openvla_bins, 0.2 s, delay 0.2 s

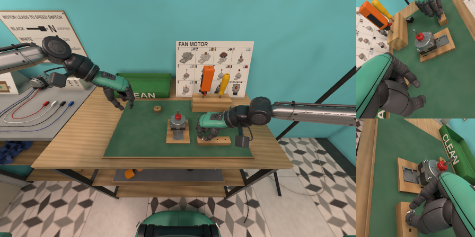R 99 74 477, -8 65 76, -88 -40 25, 3, tips 15 31 125, 16 55 127, 6 44 72, -10 40 64, -21 40 57. L -199 -46 450, 0 67 74, -97 19 -17, 7, tips 15 -31 125, 16 -62 126, 7 -44 74, -10 -40 66, -22 -39 60. Base. Head 0 39. Camera 455, 0 -68 -74

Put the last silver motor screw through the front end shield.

128 128 128 128 128 128 23 127 131 127 128 126 128 128 128 130 128 128 129 128 128 128 128 128 128 128 128 128 18 128 128 128 128 128 128 128 128 128 128 128 128 128 128 128 128 128 128 128 128
